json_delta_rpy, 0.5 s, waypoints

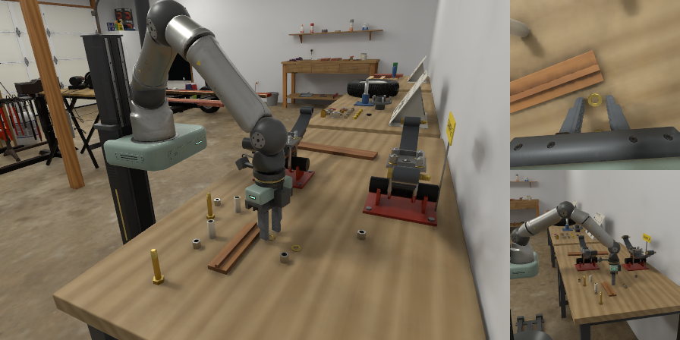R 589 -261 820, 0 0 -100, 28 96 0, 33. Base. Camera 829 -833 1216, -40 84 -37, 91 42 -3

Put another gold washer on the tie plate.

{"arm": {"position": {"x": 0.0, "y": 0.0, "z": -8.0}, "rotation": {"roll": 0.1, "pitch": -0.2, "yaw": 0.0}, "grip": 0.00}, "base": {"forward": 0.1, "left": 0.5, "turn_left": 0.0}}
